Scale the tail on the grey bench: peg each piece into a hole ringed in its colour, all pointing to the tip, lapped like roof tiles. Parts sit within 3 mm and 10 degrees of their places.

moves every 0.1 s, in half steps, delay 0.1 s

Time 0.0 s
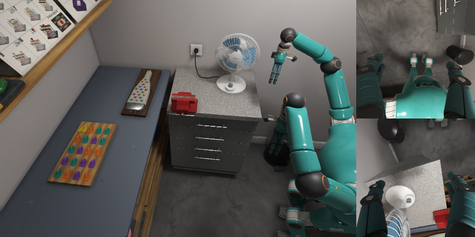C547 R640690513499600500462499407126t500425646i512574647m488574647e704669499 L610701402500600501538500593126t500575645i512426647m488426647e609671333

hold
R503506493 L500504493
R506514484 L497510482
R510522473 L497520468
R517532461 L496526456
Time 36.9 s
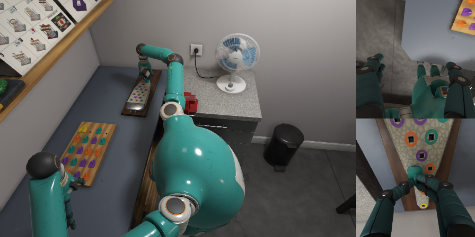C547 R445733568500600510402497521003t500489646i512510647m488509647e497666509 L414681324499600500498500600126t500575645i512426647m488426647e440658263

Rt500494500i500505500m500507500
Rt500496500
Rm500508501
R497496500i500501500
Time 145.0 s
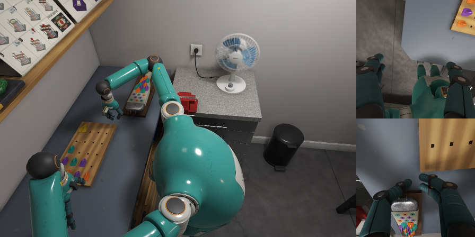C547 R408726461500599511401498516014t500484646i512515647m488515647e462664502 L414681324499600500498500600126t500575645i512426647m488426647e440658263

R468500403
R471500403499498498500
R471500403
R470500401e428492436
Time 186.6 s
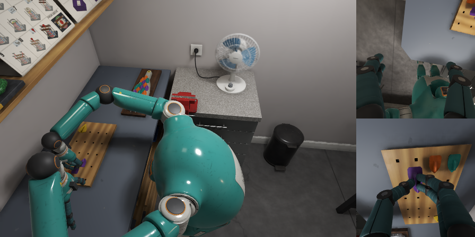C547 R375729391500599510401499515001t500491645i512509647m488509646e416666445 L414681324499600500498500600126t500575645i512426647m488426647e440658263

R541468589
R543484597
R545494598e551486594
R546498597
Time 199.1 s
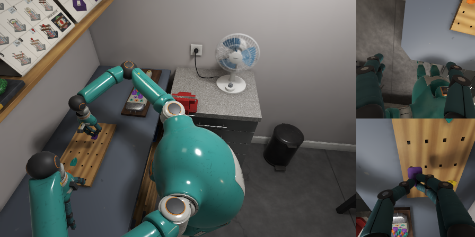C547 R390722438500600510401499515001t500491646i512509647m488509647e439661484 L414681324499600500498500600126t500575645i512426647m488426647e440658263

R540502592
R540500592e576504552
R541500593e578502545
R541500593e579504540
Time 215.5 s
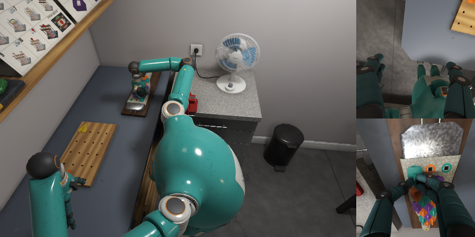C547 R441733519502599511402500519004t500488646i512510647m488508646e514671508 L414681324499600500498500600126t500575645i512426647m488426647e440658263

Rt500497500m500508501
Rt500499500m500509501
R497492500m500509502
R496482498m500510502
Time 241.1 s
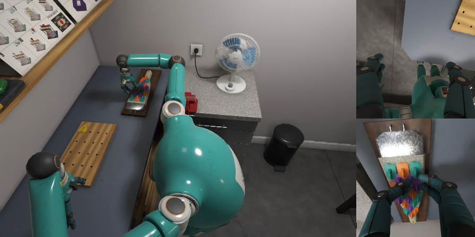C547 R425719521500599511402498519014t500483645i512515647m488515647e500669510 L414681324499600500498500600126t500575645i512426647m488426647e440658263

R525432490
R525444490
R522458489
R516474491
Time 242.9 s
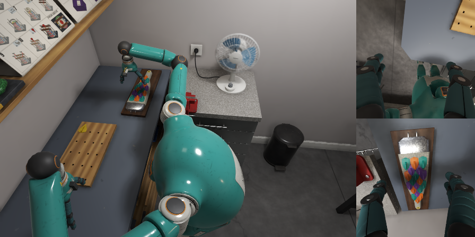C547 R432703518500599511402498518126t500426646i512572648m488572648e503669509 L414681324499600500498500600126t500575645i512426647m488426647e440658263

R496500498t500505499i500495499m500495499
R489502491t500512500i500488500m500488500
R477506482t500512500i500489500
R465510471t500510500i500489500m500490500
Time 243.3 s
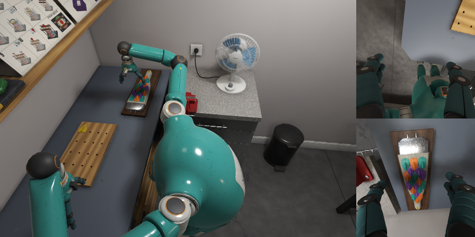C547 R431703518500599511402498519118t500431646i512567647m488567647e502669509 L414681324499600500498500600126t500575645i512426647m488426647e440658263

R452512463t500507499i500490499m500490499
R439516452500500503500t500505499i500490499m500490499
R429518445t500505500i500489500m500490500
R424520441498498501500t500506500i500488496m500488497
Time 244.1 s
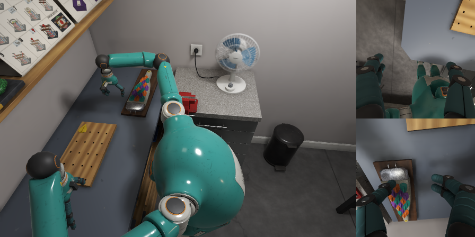C547 R402710494498599510402497517065t500452645i512535636m488536637e472664505 L414681324499600500498500600126t500575645i512426647m488426647e440658263

R423522439t500508491i500490497m500490496
R423524439500498503500t500512487i500490499m500491498e420494463
R424526441t500511490i500488500m500487500
R424526441t500509494i500495500m500495500
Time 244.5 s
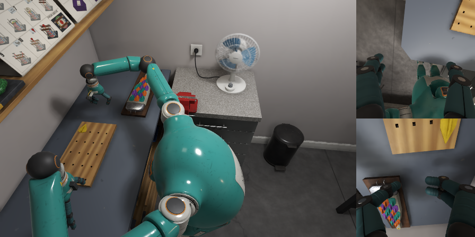C547 R384715481498599510401496517039t500466634i512522631m488524631e454663497 L414681324499600500498500600126t500575645i512426647m488426647e440658263

R427532441t500506498i500495500m500495500
R428538443500498503500t500505500i500497500m500496500
R430544446t500506500
R443550454t500507500
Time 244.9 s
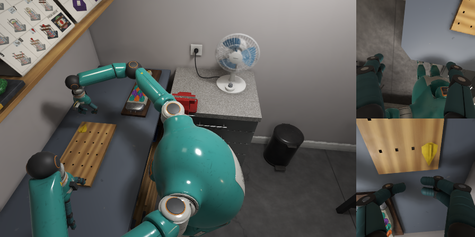C547 R368723468497600510401496516024t500474630i512516631m488516631e438667486 L414681324499600500498500600126t500575645i512426647m488426647e440658263

R455550463t500506500
R471548479500498503500t500505500e477514477
R485542489t500501499m500499499
R494526495t500502498i500498499m500498499
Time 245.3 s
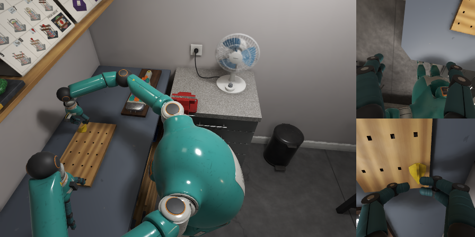C547 R359734461496599509401495515016t500481630i512515631m488515631e431671480 L414681324499600500498500600126t500575645i512426647m488426647e440658263

R499516498t500500499i500499500m500500499
Rt500502500i500501500m500501500
Rt500502501i500501500
hold
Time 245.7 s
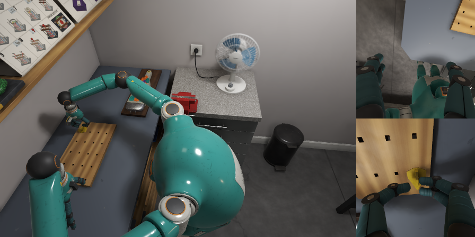C547 R359737460496599509401495515015t500483629i512515630m488515630e431672480 L414681324499600500498500600126t500575645i512426647m488426647e440658263

hold
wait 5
R498508501
R496518501
R493526500
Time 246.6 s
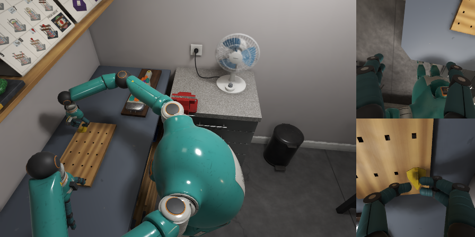C547 R358738460496599509401494515014t500484630i512515630m488515630e430673480 L414681324499600500498500600126t500575645i512426647m488426647e440658263

R493530500
R497528500
R500522500
R500514500
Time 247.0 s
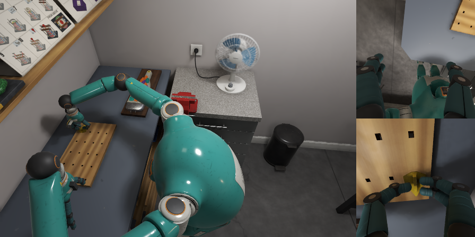C547 R357743460496599509401495515014t500484630i512515630m488515630e429675479 L414681324499600500498500600126t500575645i512426647m488426647e440658263

R500510500
hold
hold
Rt500504500i500496500m500496500
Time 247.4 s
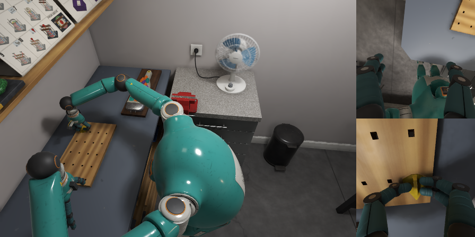C547 R357746460496599509401495515014t500484629i512515630m488515630e429676479 L414681324499600500498500600126t500575645i512426647m488426647e440658263

Rt500505500i500495500m500495500
hold
Rt500503500i500495500m500495500
Rt500503500i500495500m500495500
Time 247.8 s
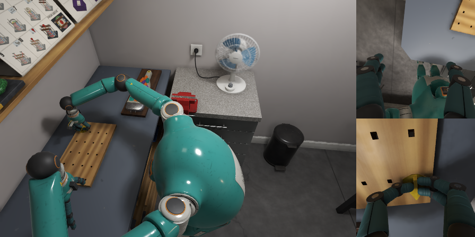C547 R357746460496599509401495515005t500489629i512511630m488511630e429676479 L414681324499600500498500600126t500575645i512426647m488426647e440658263

Rt500499500i500499500m500500499
Rt500500499i500499499m500499499
R500502500t500502498i500498498m500498498
hold
Rt500503499m500497499
Rt500503499
Ri500497499
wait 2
R500494500
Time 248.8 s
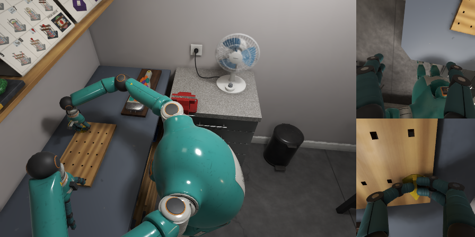C547 R357746460496599509401495515002t500489629i512509630m488509630e429676479 L414681324499600500498500600126t500575645i512426647m488426647e440658263

R500486500
R500472500
R500460500
R500446500
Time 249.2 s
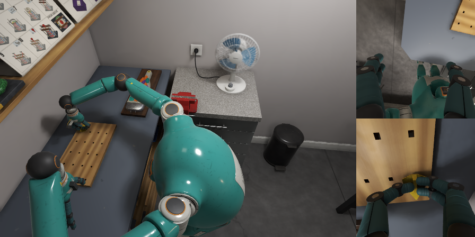C547 R357741461496599509401494515002t500489629i512509630m488509630e430674480 L414681324499600500498500600126t500575645i512426647m488426647e440658263

R500436500
R499440498e503470493
R500450500
R498464501
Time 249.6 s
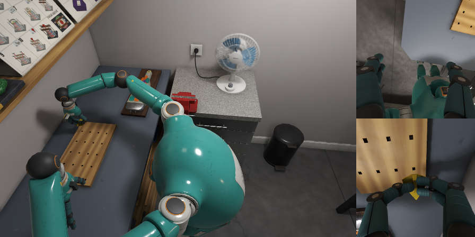C547 R357729460496599509401494515002t500489629i512509630m488509630e431669479 L414681324499600500498500600126t500575645i512426647m488426647e440658263

R498476501
R500488500
hold
hold
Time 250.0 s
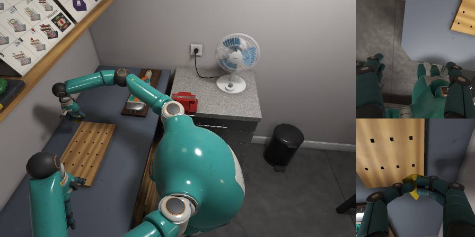C547 R357724461496599509401495515002t500489629i512509630m488509630e431667478 L414681324499600500498500600126t500575645i512426647m488426647e440658263

hold
B500499498
B500494491
B499488482
B499483472
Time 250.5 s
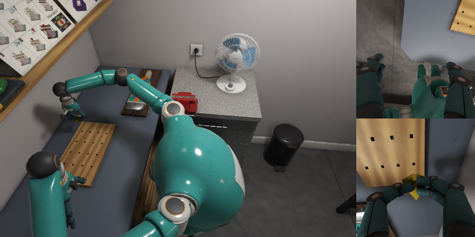C547 R358724463496599510401494516002t500489629i512509630m488509630e432667480 L414681325499600501499499600126t500575645i512426647m488426647e439658265

B499478464
B499473457
B498470452
B498467448
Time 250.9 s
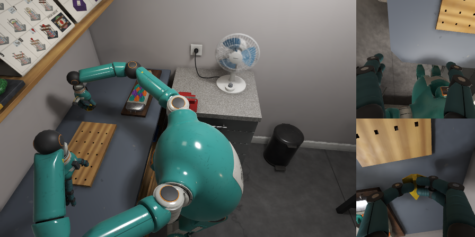C547 R371724493497599510404495528002t500489629i512509630m488509630e449667504 L409681350499600501512499599126t500575645i512426647m488426647e425658289

B498466445
B497466444
B497466445
B498468448
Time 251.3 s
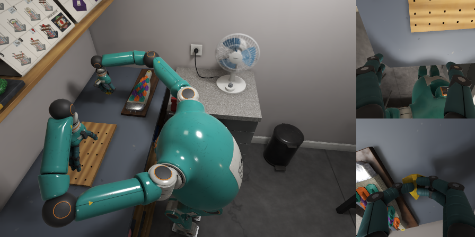C547 R392724526499600510410495542002t500489629i512509630m488509630e467667522 L408681379499600500527500596126t500575645i512426647m488426647e416658313

B498471453
B499475459
B499479467
B499484475
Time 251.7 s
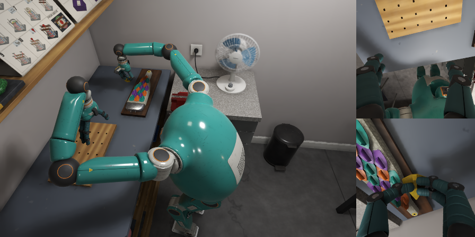C547 R419724558500600510418495556002t500489629i512509630m488509630e495667544 L412681410499600500542500591126t500575645i512426647m488426647e408658346

B500490484
B500496493
hold
hold
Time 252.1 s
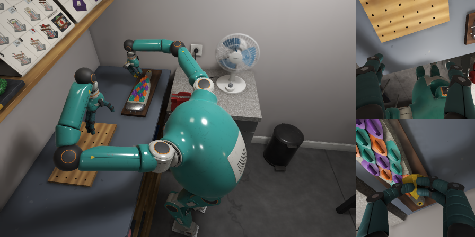C547 R427724566501600510420495560002t500489629i512509630m488509630e500667547 L414681418499600500545500589126t500575645i512426647m488426647e407658352

hold
hold
R503500508500496500500
R508500514500490500500
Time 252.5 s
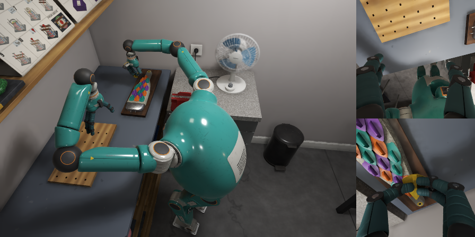C547 R427724565501599510420495560002t500489629i512509630m488509630e500667547 L413681418499600501545500589126t500575645i512426647m488426647e408658352

R514500524500486500500
R521500537500482500500
R528500551500480500500
R535500561500480500500
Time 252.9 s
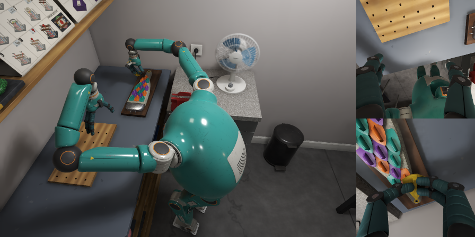C547 R431724572499599510413494549002t500489629i512509630m488509630e504668549 L413681418499600501545500589126t500575645i512426647m488426647e408658352

R539500570500480500500
R540500574500478500500
R539504570499478498500
R537506562500480500500e509502506
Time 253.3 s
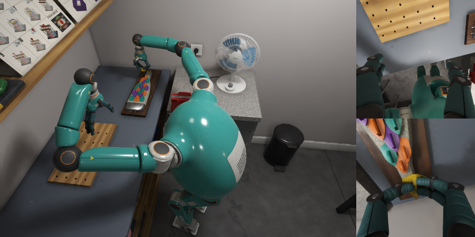C547 R439724587498600509406495534002t500489629i512509630m488509630e508671551 L413681418499600501545500589126t500575645i512426647m488426647e408658352

R527510549500480500500
R520512535502480499500
R512514521502484499500
R505510511500490500500
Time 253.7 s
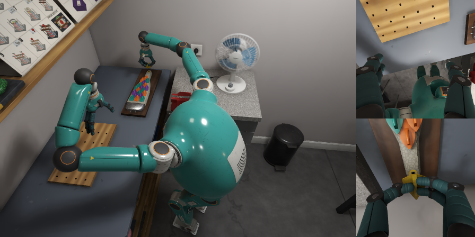C547 R445726597497600509402495522002t500489629i512509630m488509630e509672551 L413681418499600501545500589126t500575645i512426647m488426647e408658352

R502506503500494500500
hold
hold
hold
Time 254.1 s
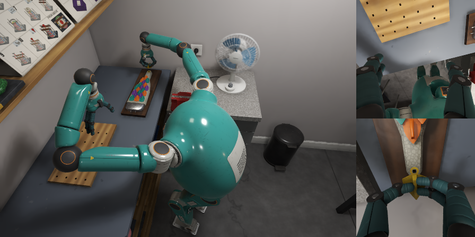C547 R445728598496600509401495516002t500489629i512509630m488509630e510672552 L413681418499600501545500589126t500575645i512426647m488426647e408658352

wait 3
R498508501
R498516501
R499522498
R499524498
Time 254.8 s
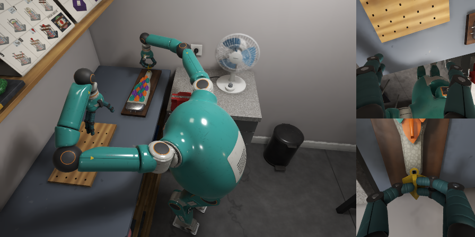C547 R445731598496600509401495516002t500489629i512509630m488509630e510674552 L413681418499600501545500589126t500575645i512426647m488426647e408658352

R500524500502500499500
R500522500
R500520500
R500518500
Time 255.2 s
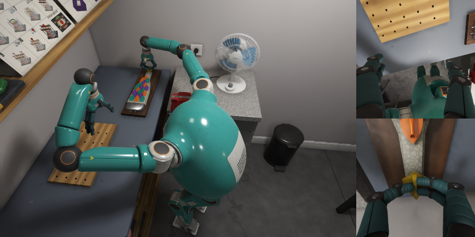C547 R445736598497599510401495516002t500489629i512509630m488509630e510676552 L413681418499600501545500589126t500575645i512426647m488426647e408658352

R500512500
R500508500
hold
hold
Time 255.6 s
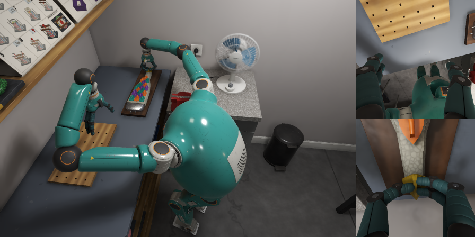C547 R445737598497599510401495516002t500489629i512509630m488509630e510676552 L413681418499600501545500589126t500575645i512426647m488426647e408658352

hold
R500502500t500501499i500498499m500499499
R498498501t500500501i500499500m500499500
Rt500498500i500502500m500502500
Rt500497500i500503500m500503500
Rt500496500i500505500m500505500
Rt500497500
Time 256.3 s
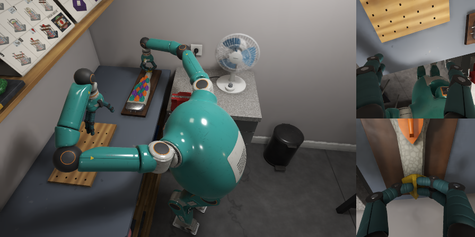C547 R445737598497599510401495516005t500487629i512510630m488510630e510676552 L413681418499600501545500589126t500575645i512426647m488426647e408658352

Ri500503500m500503500
R500498500i500502500m500502500
R500492500
R500482500t500496500i500504500m500504500
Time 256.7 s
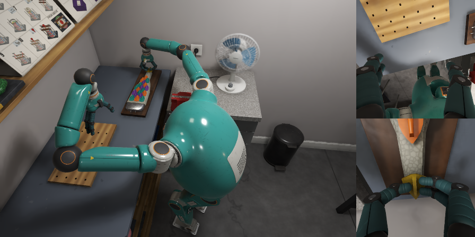C547 R445737598497599510401495516012t500485629i512514631m488514630e510676552 L413681418499600501545500589126t500575645i512426647m488426647e408658352

R502466499t500488500i500512500m500512500
R500452497t500482503i500520504m500519504
R498438487t500482509i500525515m500525515
R494428475t500474516i500525515m500525515e504464495
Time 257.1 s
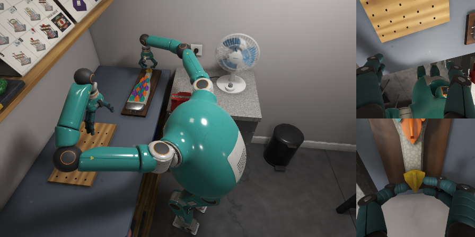C547 R445728598497599510401495516041t500471631i512529634m488529634e510672552 L413681418499600501545500589126t500575645i512426647m488426647e408658352

R491430455t500475512i500522509m500523509e510462493
R488436435t500473506i500524503m500524503e518466495
R488446423t500478502i500524501m500524501e517470496
R487454419t500485501
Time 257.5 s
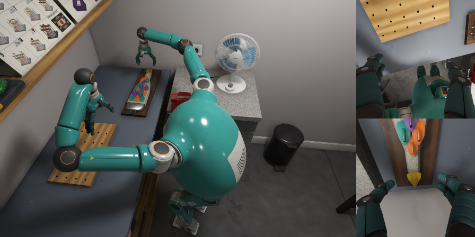C547 R443713586497599510401495516105t500438646i512561647m488561647e513664551 L413681418499600501545500589126t500575645i512426647m488426647e408658352

R485460420t500493500i500508499m500508499
R486468424t500495499
R487474436m500501500
R490480451
